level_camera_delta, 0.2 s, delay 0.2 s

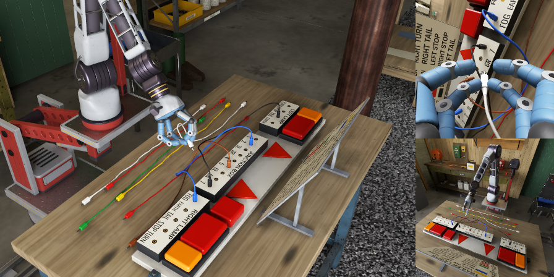R -59 784 1043, 48 76 -45, -82 57 10, 20, tips 18 -18 131, 18 18 131, -18 11 145, -18 -12 144. Base. Camera 1807, 1 60 80, 100 -1 0

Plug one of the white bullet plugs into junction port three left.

R592493536531452510499t500500500i500500500m500481490r500519490 B500500500
